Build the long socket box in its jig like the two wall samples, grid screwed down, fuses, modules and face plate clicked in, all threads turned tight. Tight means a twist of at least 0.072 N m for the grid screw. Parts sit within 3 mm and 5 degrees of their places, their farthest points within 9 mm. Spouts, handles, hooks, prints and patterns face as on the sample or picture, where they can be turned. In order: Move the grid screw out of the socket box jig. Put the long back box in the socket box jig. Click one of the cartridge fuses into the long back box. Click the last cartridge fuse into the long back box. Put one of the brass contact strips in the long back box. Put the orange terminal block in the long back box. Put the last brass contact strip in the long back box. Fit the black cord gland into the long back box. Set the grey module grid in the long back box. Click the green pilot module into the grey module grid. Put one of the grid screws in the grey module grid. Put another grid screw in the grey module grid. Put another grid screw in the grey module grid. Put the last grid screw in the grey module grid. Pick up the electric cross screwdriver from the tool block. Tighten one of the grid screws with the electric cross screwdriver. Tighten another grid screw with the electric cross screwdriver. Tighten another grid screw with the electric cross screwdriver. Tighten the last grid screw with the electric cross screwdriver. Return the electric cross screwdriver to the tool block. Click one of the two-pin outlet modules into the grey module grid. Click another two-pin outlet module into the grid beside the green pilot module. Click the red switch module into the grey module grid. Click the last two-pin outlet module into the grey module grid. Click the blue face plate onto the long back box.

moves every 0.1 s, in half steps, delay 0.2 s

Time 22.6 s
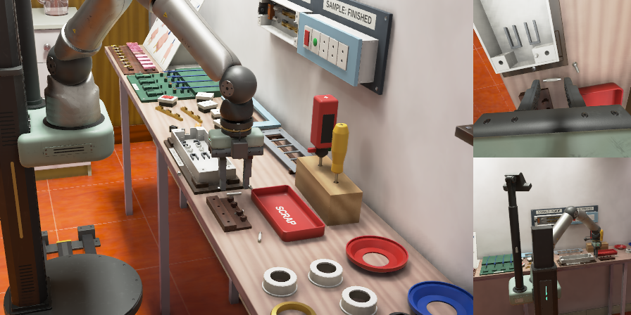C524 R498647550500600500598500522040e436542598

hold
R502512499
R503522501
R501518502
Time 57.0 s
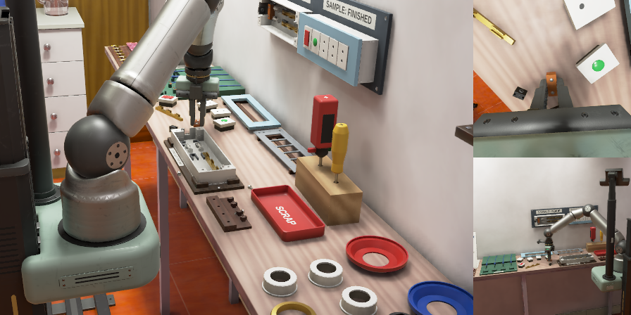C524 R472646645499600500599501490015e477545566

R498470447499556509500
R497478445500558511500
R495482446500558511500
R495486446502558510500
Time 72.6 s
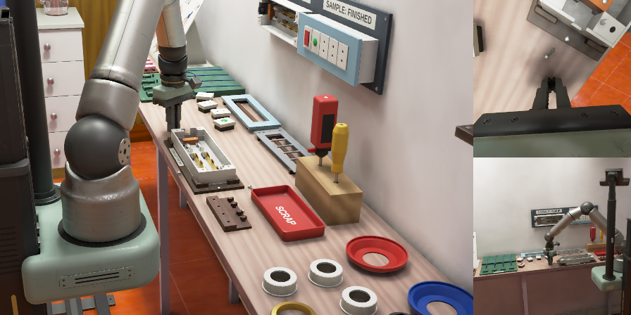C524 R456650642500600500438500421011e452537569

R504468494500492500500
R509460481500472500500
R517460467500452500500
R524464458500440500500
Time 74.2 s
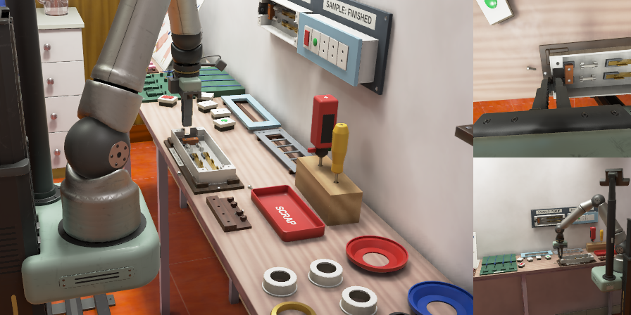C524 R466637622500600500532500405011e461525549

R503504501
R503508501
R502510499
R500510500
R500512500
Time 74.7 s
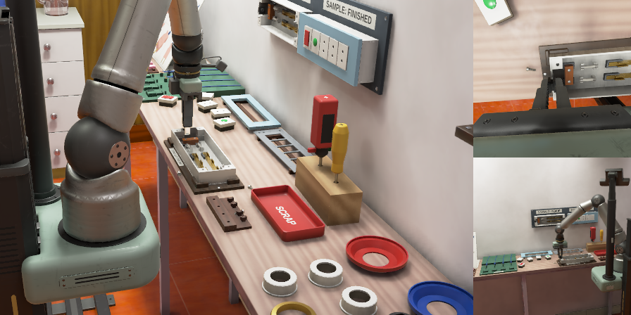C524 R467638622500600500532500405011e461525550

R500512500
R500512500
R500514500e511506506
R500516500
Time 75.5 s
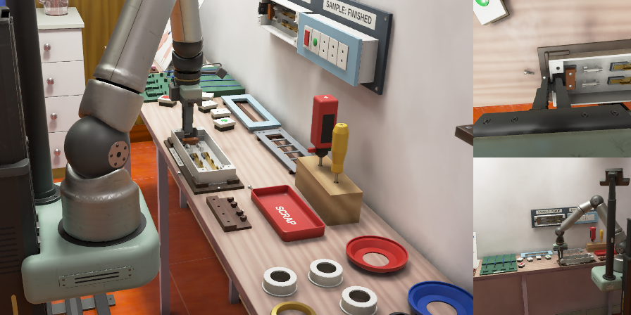C524 R467642622500600500532500405011e463527552

R500500500
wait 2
R500500500500500500510
R500500500500500500507
hold
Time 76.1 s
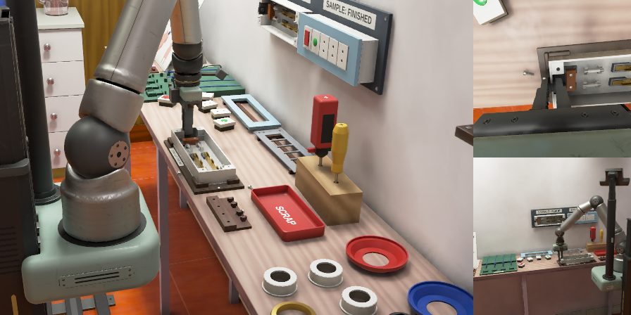C524 R467643622500600500532500405011e463527552

hold
R500490500
R500472500
R512462497
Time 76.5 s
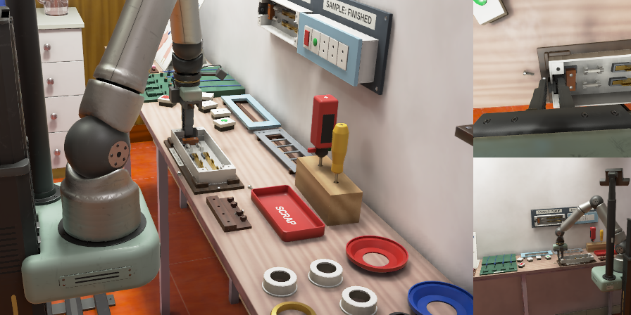C524 R467643622500600500532500405018e463527552

R534462494502500495500
R565472489503498490500
R593480484504500488500
R611490480505500487500
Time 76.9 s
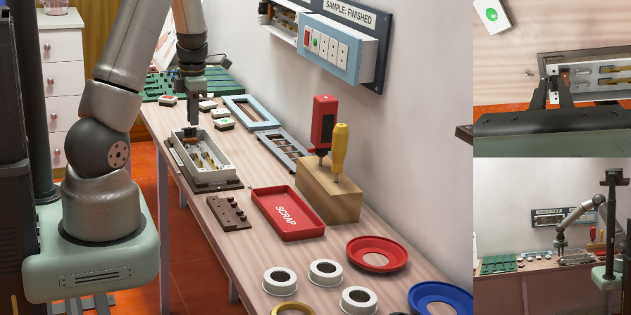C524 R472635621502600501533500405018e462524548

R615496479507498484500
R616502478504500483540
R615506479505500485500
R613512480507500484500
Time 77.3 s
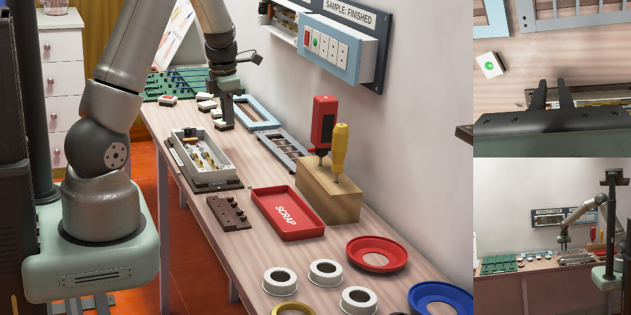C524 R496633617513599505533500406023e465523544

R612520478506500482500
R600530480505500485500
R581538486504500490500
R553538491503500492500
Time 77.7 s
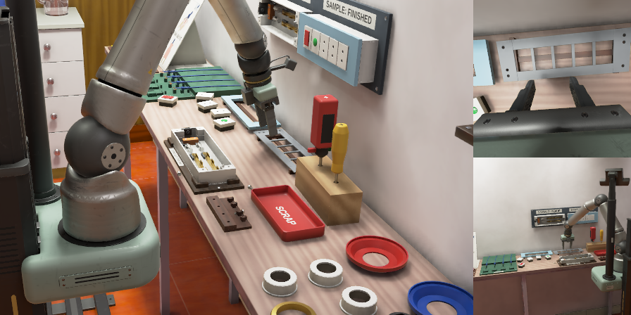C524 R522637612525597509533500406058e471525543

R524530496
R504518500
R500508500
hold
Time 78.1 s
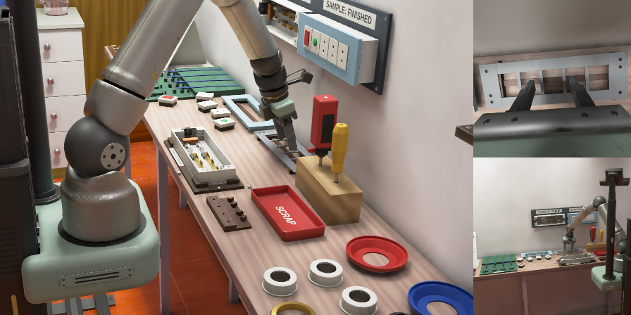C524 R531644610529595510533500406058e477530546

hold
R500512500
R502524499
R502518499
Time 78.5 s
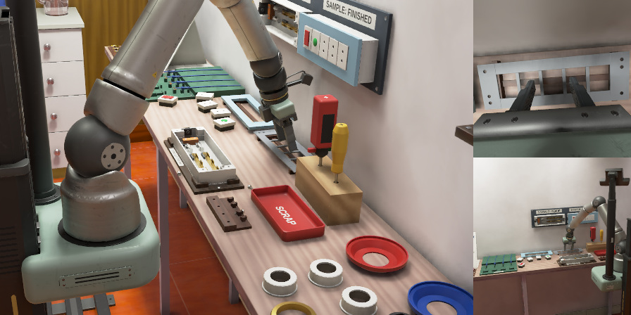C524 R531645610529595511533500406058e477530546

hold
hold
R500500500500500500477
hold
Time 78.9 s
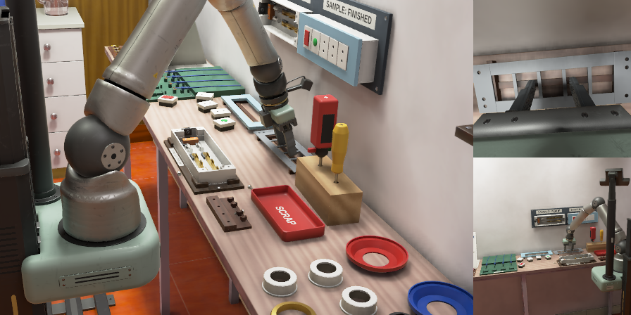C524 R532648610529595511533500406058e478531548

hold
hold
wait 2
R500490500
R495478498
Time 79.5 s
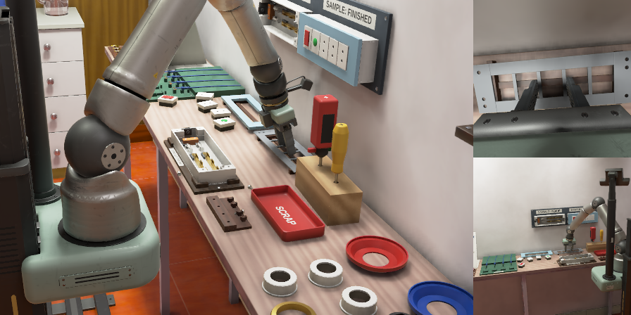C524 R532648610529595511533500406047e478531548

R477462492e481478475
R455452484e464466465
R424454473e444456463
R399464466e429454460
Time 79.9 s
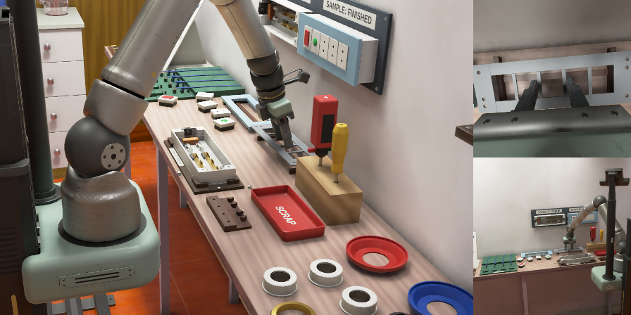C524 R528642609529595511533500406047e476529545

R390476459e428460461
R387484458498502501500e431466459
R386490460
R388498459
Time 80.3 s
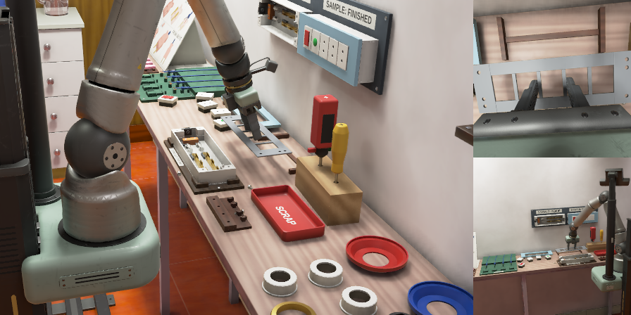C524 R506635601529595511533501406047e461519536

R399504464
R416508470
R447514481
R475516491
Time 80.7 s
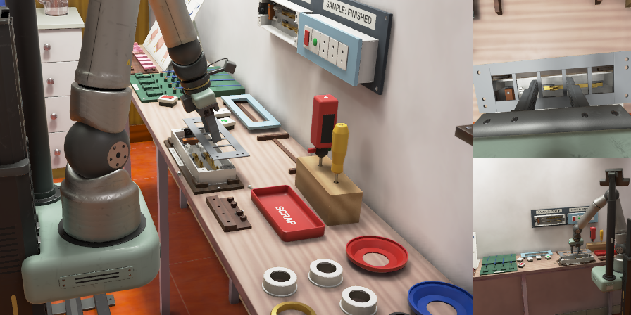C524 R483634592529595510532500405047e448514527

R490512497
hold
hold
hold
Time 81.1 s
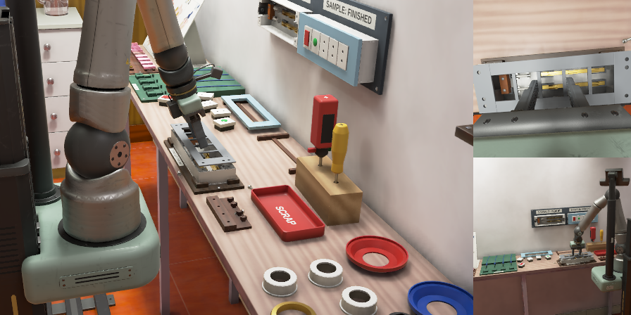C524 R477637590529595510532500405047e445513527

R502500499
R502504499502502499500
R500510500
R500512500
R500510500
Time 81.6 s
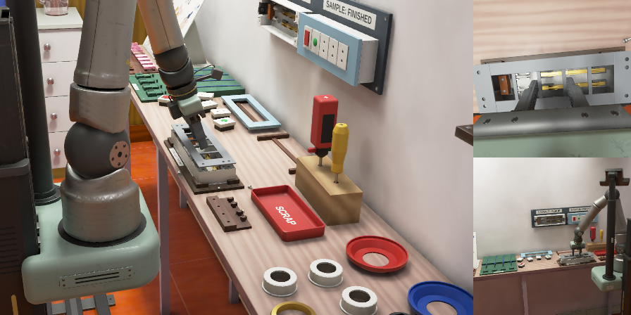C524 R477637590529595510532500405047e446513527

R500510500
R500508500
hold
hold
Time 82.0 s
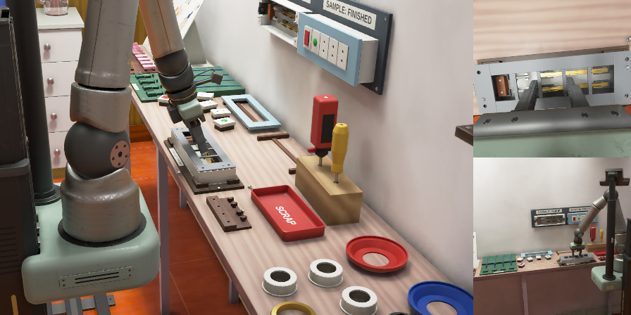C524 R477640590529595510532500405047e447514529

R500502500500500500511
hold
hold
hold
R500496500
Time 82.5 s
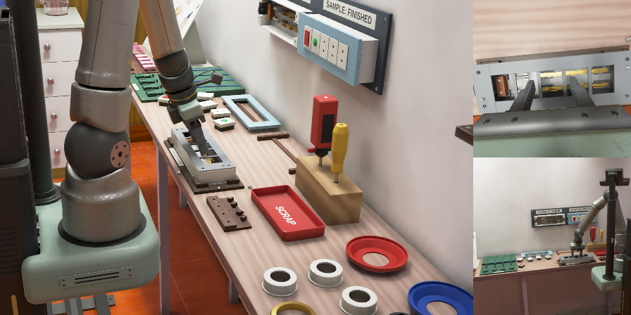C524 R477640590529595510532500405058e447514529

R500486500
R501478508501504502500
R505474524500514504500
R512474549499530507500
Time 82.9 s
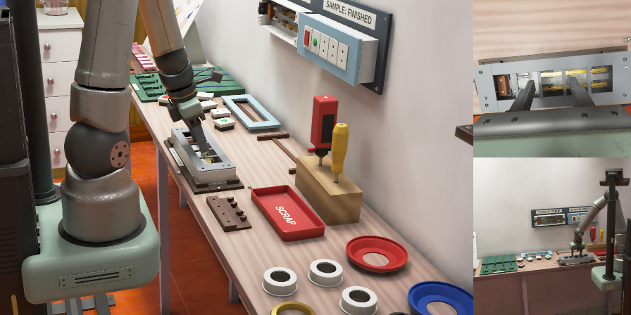C524 R477638591529595510531501405058e446514528

R517480577497548510500
R520486596497558514500
R520492602500562515500
R521498604502564516503
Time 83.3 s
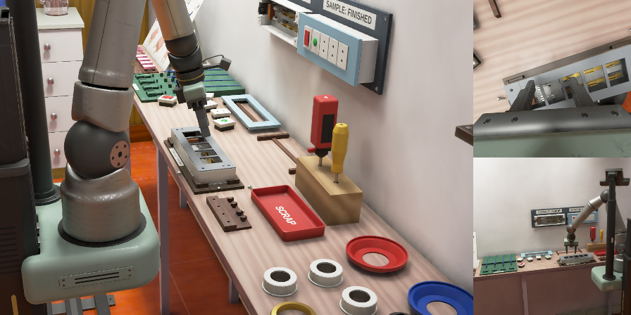C524 R480633604525597501503500400058e450516534

R522504606506564515500
R522508606508562514500
R522512606510562513500
R522520601509560511500
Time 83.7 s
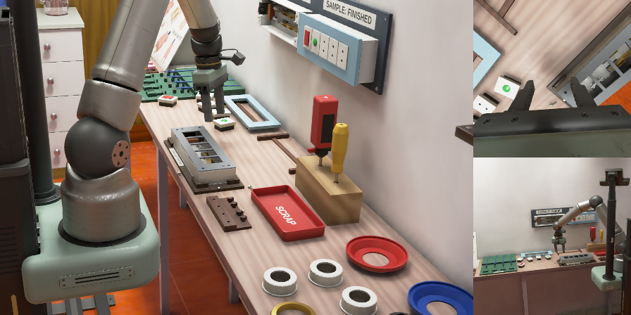C524 R485633627511599494455500411061e459526553

R519530589510554509500
R516536569509542505500
R509532537505522502500
R503522512504508500500
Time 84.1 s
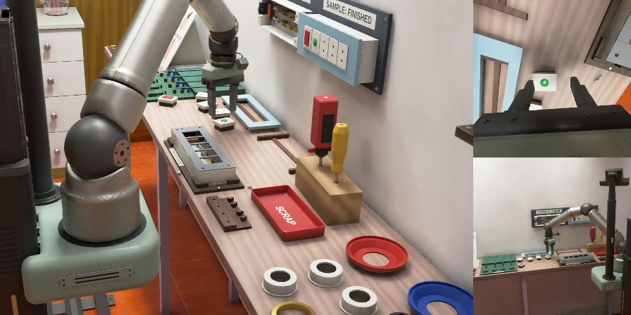C524 R489639648501600498421499438061e465541569

R501510502
hold
hold
hold
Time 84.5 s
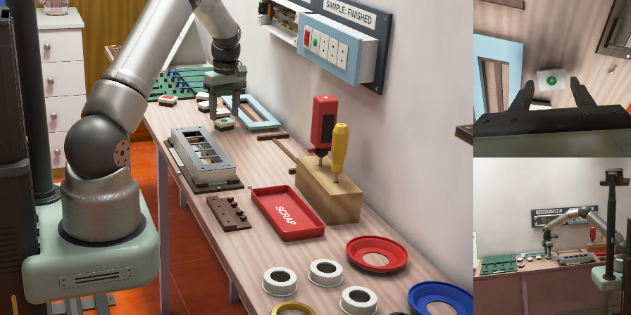C524 R490643651500600500417500444061e466545573

R502510499
R502520499
R502522499
R500516500
R500508500
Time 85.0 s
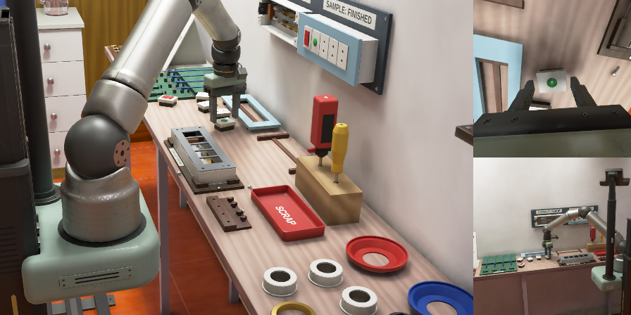C524 R490645651500600500417500444061e467546573

hold
R500500500500500500476
hold
hold
